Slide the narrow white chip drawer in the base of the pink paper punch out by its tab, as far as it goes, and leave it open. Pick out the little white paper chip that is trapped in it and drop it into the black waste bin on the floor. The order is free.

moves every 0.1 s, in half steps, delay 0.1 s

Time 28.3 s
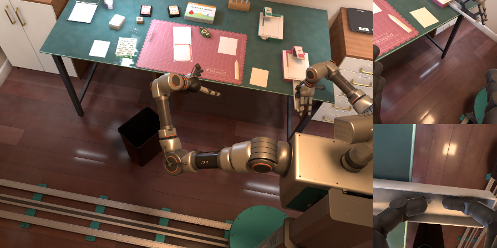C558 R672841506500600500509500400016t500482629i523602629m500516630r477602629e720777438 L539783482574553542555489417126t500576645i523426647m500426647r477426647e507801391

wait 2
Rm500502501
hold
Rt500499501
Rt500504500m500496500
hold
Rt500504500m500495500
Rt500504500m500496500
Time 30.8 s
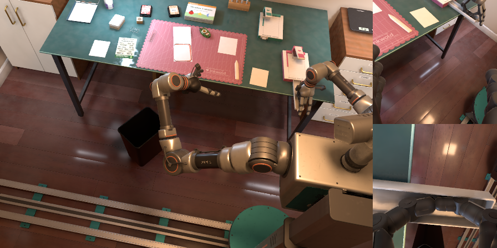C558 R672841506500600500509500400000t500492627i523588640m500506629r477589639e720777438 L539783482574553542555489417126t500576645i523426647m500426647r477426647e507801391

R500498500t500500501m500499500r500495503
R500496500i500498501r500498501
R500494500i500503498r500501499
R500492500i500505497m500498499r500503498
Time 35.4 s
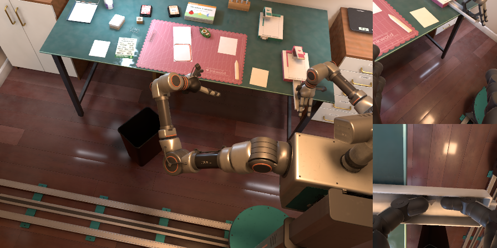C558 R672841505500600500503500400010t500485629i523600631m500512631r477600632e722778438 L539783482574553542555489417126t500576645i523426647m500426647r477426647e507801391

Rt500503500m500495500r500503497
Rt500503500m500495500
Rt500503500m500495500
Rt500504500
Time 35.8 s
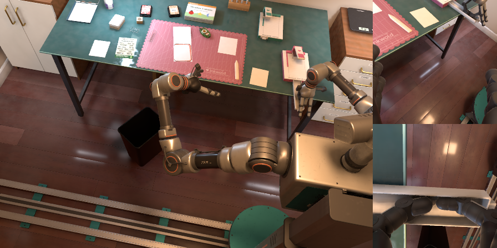C558 R672841505500600500503500400002t500489629i523600632m500508631r477599632e722778438 L539783482574553542555489417126t500576645i523426647m500426647r477426647e507801391

hold
Rt500504500
Rt500499500m500499499
Rt500501499i500501499m500495498r500502498
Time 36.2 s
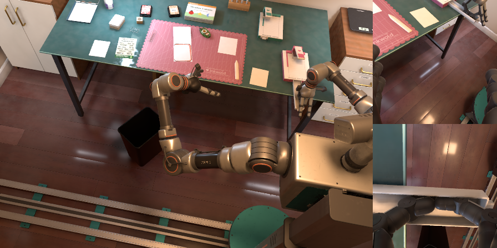C558 R672841505500600500503500400000t500492628i523600632m500507631r477599632e722778438 L539783482574553542555489417126t500576645i523426647m500426647r477426647e507801391

Rt500502498i500498502m500493496r500498501
Ri500494505r500495504
Rt500502499i500493505m500494497r500495504
Ri500493505r500496503
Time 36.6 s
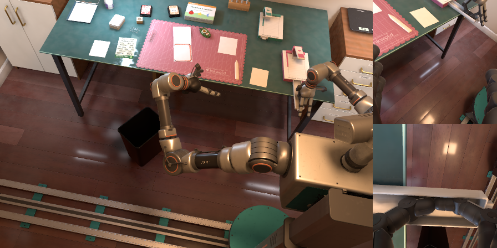C558 R672841505500600500503500400000t500492627i523596635m500505630r477593637e722778438 L539783482574553542555489417126t500576645i523426647m500426647r477426647e507801391

Rr500497502
Ri500494504
Ri500494504
R500502500r500498501
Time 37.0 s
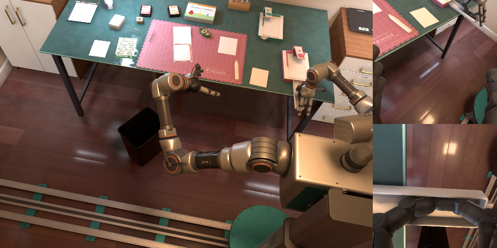C558 R672841505500600500503500400000t500492627i523588641m500505630r477589640e722778438 L539783482574553542555489417126t500576645i523426647m500426647r477426647e507801391

R498500499r500498501
R498498499r500497502
R500494500r500496502
R500490500
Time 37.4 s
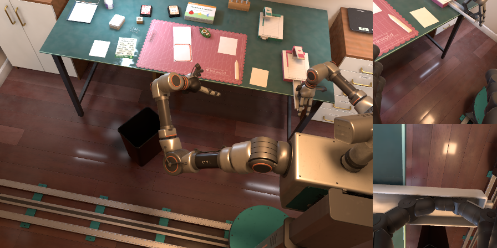C558 R672840504500600500503500400000t500492628i523585642m500505630r477586641e722777438 L539783482574553542555489417126t500576645i523426647m500426647r477426647e507801391

R498488499r500498501
R498488499r500497501
R497486501m500495498
R497484501t500501500i500502499m500497499r500499500
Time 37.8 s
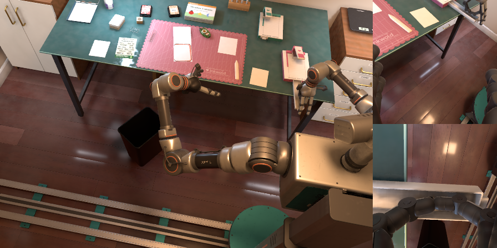C558 R672838504500600500503500400000t500492628i523585642m500505630r477582643e722776438 L539783482574553542555489417126t500576645i523426647m500426647r477426647e507801391

R496482500i500504497r500503498
R496482500i500506496r500506497
R495484502i500506496r500506497
R495486502i500502498m500496497
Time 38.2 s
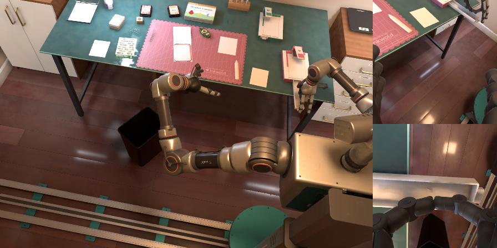C558 R671834504500600500503500400000t500491628i523591639m500505631r477587641e722775439 L539783482574553542555489417126t500576645i523426647m500426647r477426647e507801391

R496488500t500502499i500501499r500500499
R497490501i500499500m500495497r500498501e496502500
R499494502t500503499i500495503m500494497r500496502
R500496500t500502499i500493504m500497498r500494503
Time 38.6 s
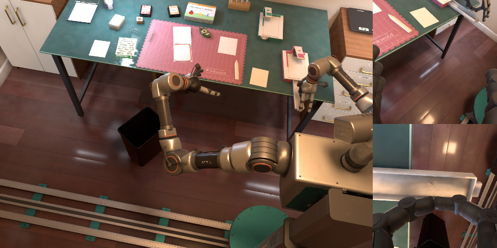C558 R670832505500600500503500400000t500491628i523590639m500505630r477586641e721774439 L539783482574553542555489417126t500576645i523426647m500426647r477426647e507800391

Rt500501500i500495503m500497499r500499501
R500500500i500499500m500498499r500503498
Ri500503498r500506497
Rt500501499i500504498r500505497
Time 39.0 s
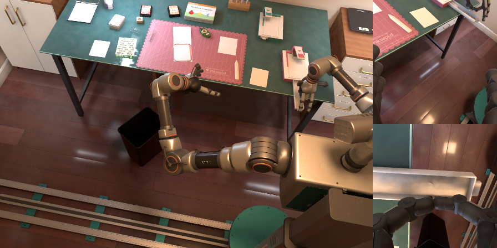C558 R670831505500600500503500400000t500491629i523586641m500505631r477586641e722774439 L539783482574553542555489417126t500576645i523426647m500426647r477426647e507801391

R502506501t500500499i500505497m500499498r500505497
R503514502t500496500i500508495m500504499r500508495
R503522502500498500500t500492501i500511491m500510500r500511492
R504526505500496500500t500491501i500512491m500511500r500511491
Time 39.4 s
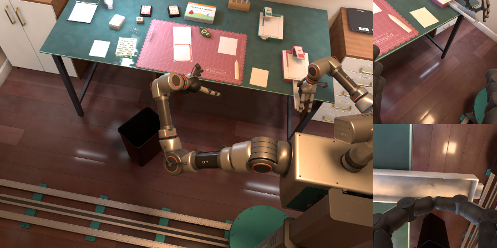C558 R671834505500600500504500400003t500488629i523595636m500509630r477595635e721775439 L539783482574553542555489417126t500576645i523426647m500426647r477426647e507801391

R502524504
R502518501t500497500m500504500
R502514501
R502514501
